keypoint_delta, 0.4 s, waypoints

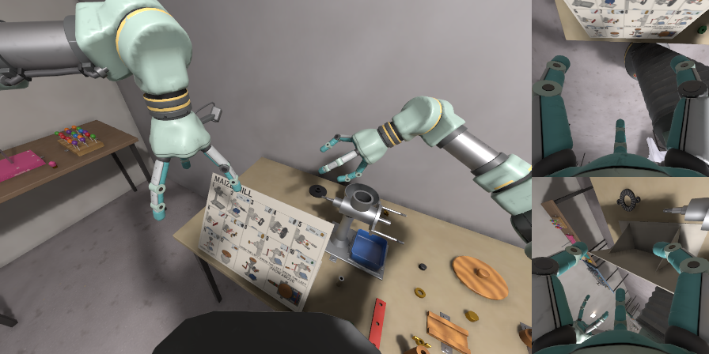R 185 348 465, -69 70 19, 13 38 -91, 101, tips 0 -59 147, 51 30 147, -50 29 147. L -144 264 290, -1 100 0, 100 1 -1, 142, tips 0 82 147, 71 -41 147, -71 -41 147. Base. Camera 1467, -1 64 77, 100 1 0

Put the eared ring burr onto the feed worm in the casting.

R482500511500502502504504493t500500500i500500500m500500500 L481505511503499498503503497 B550578578
